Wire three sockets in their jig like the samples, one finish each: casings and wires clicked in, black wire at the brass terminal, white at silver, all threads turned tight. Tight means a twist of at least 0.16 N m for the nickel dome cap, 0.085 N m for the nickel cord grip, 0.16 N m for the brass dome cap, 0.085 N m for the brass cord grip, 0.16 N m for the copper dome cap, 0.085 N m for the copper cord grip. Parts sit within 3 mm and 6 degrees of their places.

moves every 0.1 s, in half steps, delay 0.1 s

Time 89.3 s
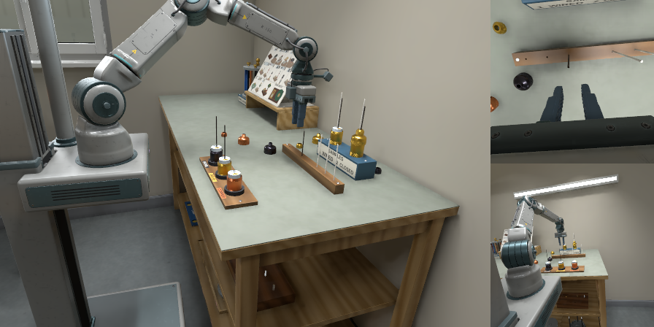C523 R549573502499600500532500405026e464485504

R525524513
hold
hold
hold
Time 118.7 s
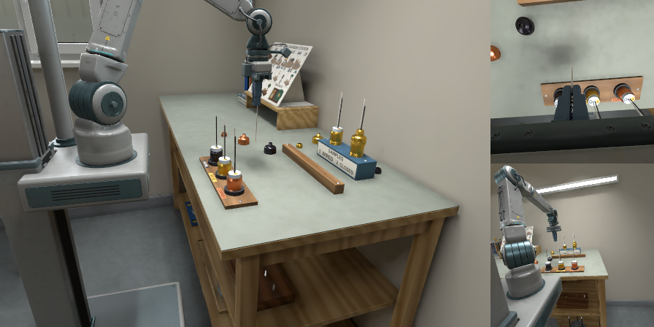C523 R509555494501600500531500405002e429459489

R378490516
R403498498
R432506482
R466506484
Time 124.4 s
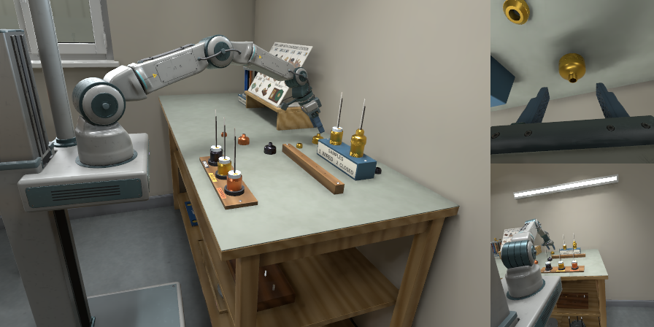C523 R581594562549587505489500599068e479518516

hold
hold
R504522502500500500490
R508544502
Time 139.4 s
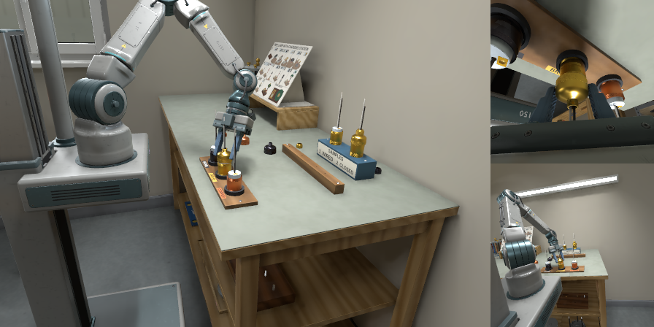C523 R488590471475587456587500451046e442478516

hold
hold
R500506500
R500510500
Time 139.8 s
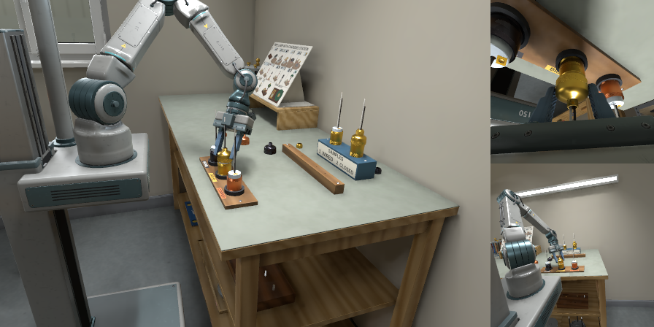C523 R489590470475587456587500451046e442478516

hold
R500506500
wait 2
R500500500
R500496500
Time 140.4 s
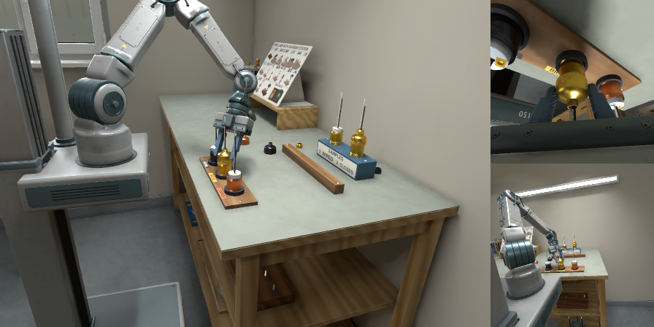C523 R489590470475586456587500451046e443478517

hold
hold
R500504500
R500510500
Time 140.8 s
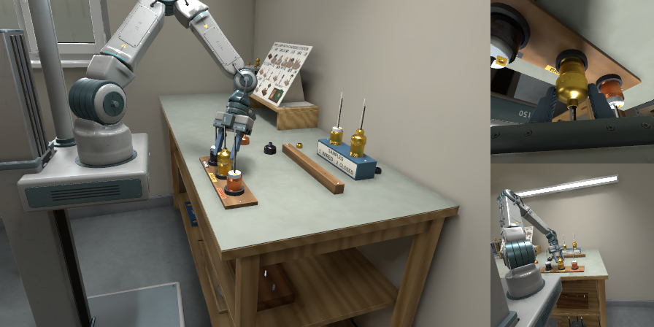C523 R489590470475587456587500451046e443478516

hold
hold
R501502498
R501496498
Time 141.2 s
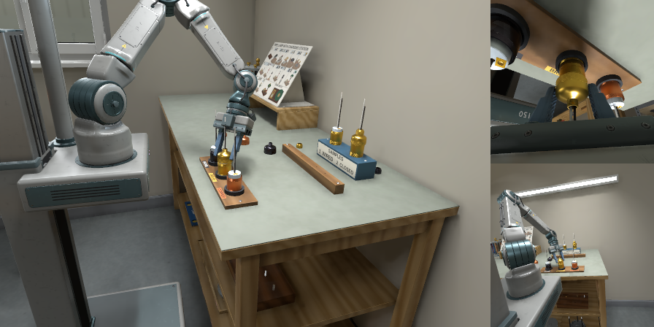C523 R489590470475586456587500451046e443478517

hold
R499498497
hold
hold
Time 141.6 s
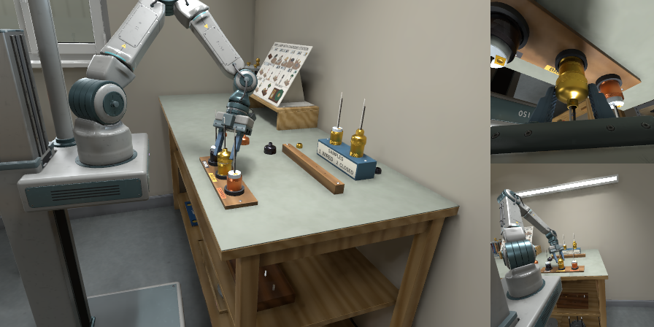C523 R489590470475587456587500451046e443478516

hold
hold
R500504500e501506507
R500510500e504510509
hold
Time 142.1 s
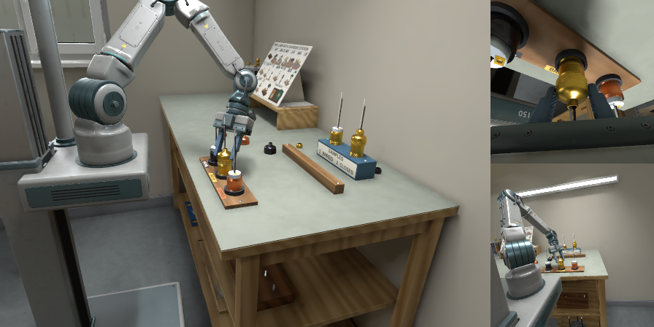C523 R489590470475587456587500451046e443478516

hold
R500502500
R500496500
hold
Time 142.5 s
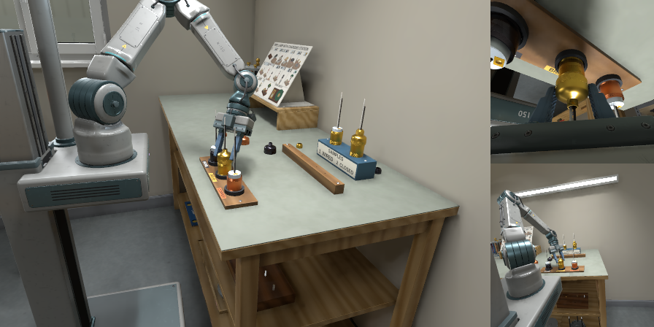C523 R489590470475586456587500451046e443479517

hold
R499506502
R499510502
R500508500
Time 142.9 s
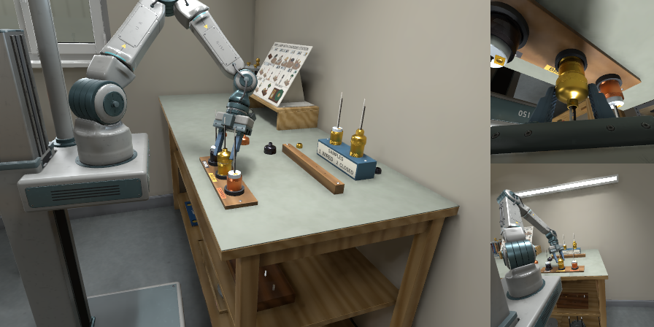C523 R489590470476587456587500451046e443478517

hold
hold
R498502499
R498496499
hold
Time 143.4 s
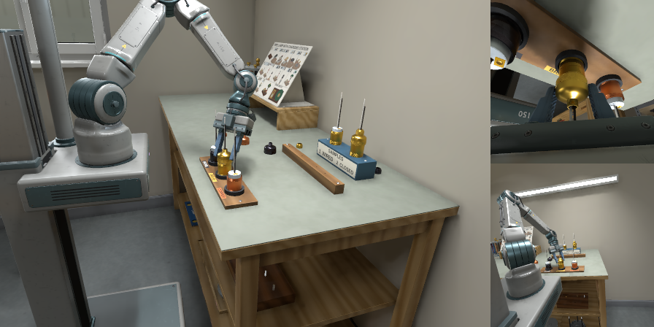C523 R489590470475586456587500451046e443479517

hold
hold
hold
hold
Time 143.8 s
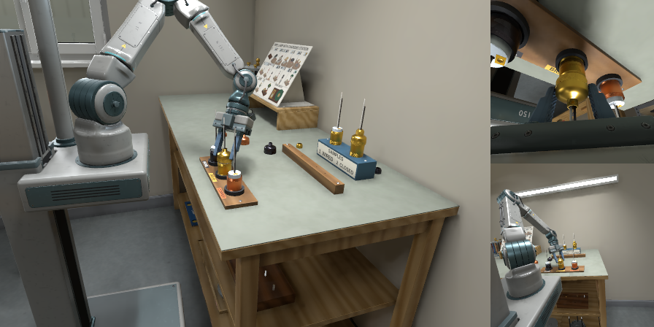C523 R488590470475587456587500451046e442478517

R499504502
R499510502
hold
hold
R500502500
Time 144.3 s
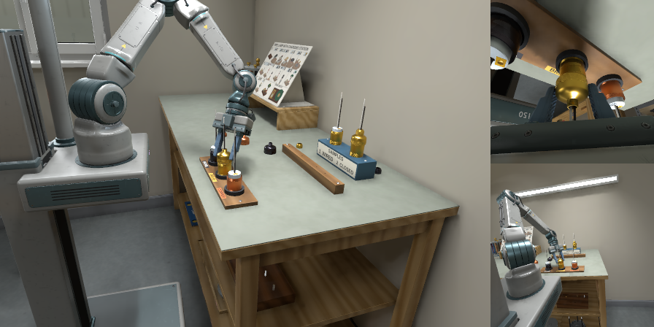C523 R488590470476586456587499451046e443478517

R501498498
R501496498
R501498498
R500504500
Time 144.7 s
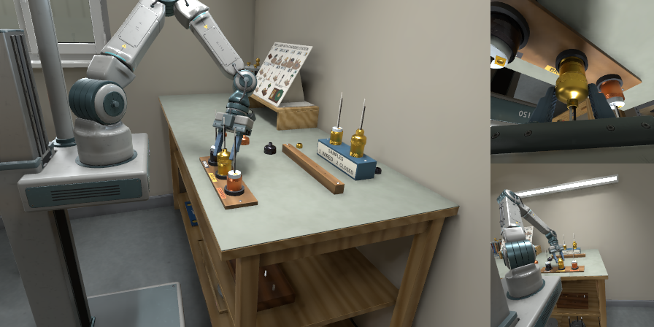C523 R488590470475586456587500451046e443478516

R500510500
R500508500
hold
hold
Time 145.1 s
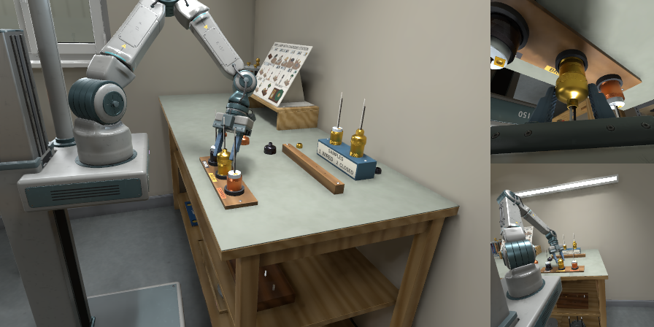C523 R488590470476586456587499451046e443478517

R500502500
R500496500
R503494499
R501496498
hold
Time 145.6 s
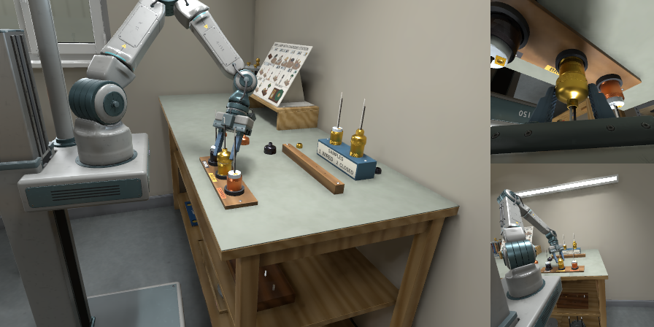C523 R489590470475587456587500451046e443478516

hold
hold
R500504500
R500510500
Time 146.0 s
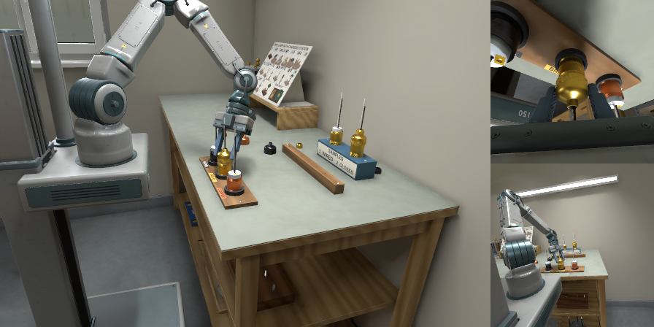C523 R489590470475587456587500451046e443478516

hold
R500506500
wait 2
R500500500
R500496500
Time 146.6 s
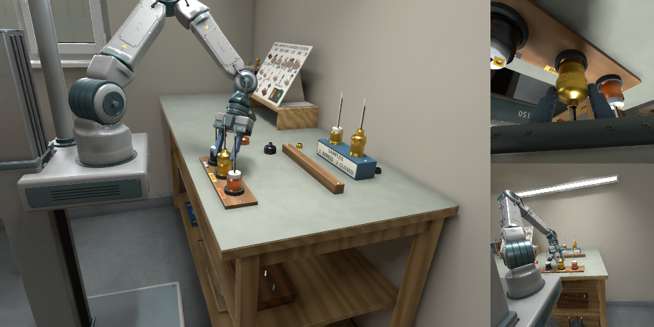C523 R489590470475586456587500451046e443478517

hold
hold
R501504498
R501508498
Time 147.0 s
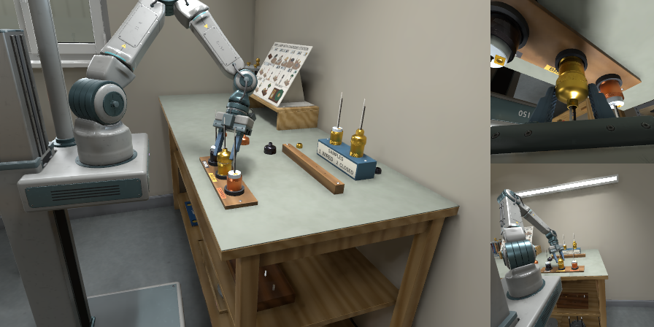C523 R489590470475587456587500451046e443478516

R500508500
R500506500
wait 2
R498500499
R498496499e493498501
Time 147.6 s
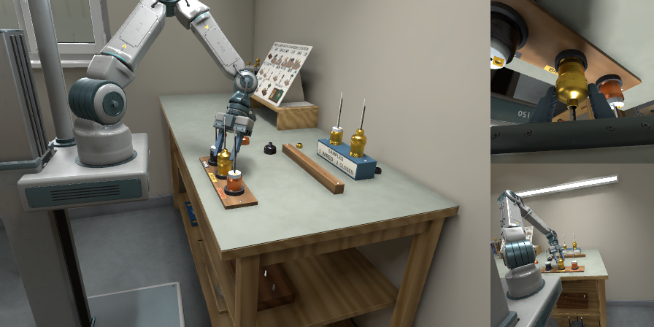C523 R489591470475586456587500451046e443478516

R499494497e495498502
R499494497
R498498495
R498500495
